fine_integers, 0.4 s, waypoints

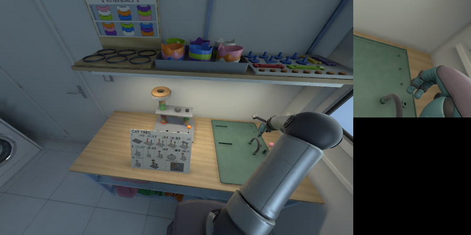R 609 -358 222, 0 0 -100, 86 -52 0, 49, tips 15 15 124, 24 79 125, 6 79 125, -10 40 66, -21 39 60. Base. Camera 25 161 865, 72 8 -69, 11 -99 0
60934,-35821,22180,27331,15449,-37,4888,1477,1502,12396,2390,7889,12507,585,7890,12514,-978,3983,6599,-2147,3876,5985,0,0,0

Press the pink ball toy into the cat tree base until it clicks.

59203,-47475,19680,27225,15651,63,4919,1488,1475,12397,2388,7908,12509,582,7898,12511,-982,3977,6588,-2122,3876,5995,1,83,2
